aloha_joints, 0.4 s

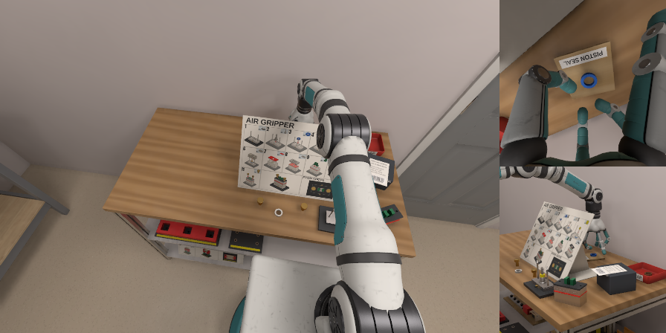R joints -8 74 44 -1 60 6, 789 103 52, 3 -1 -100, 100 5 3, 40, tips 0 -28 133, 113 -36 129, 17 23 132, -16 22 133, -107 -35 134. Torso joints 782. Base. Camera 16 200 867, 56 9 -82, 16 -99 0
[-0.142, 1.285, 0.773, -0.011, 1.049, 0.097, 0.25, 0.000, -0.028, 0.133, 0.113, -0.036, 0.129, 0.017, 0.023, 0.132, -0.016, 0.022, 0.133, -0.107, -0.035, 0.134, 0.782, 0.000, 0.000, 0.000]

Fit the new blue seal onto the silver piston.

[-0.158, 1.296, 0.778, -0.004, 1.034, 0.108, 0.25, 0.000, -0.028, 0.133, 0.113, -0.036, 0.129, 0.016, 0.022, 0.132, -0.016, 0.022, 0.133, -0.111, -0.036, 0.130, 0.782, 0.000, 0.000, 0.000]
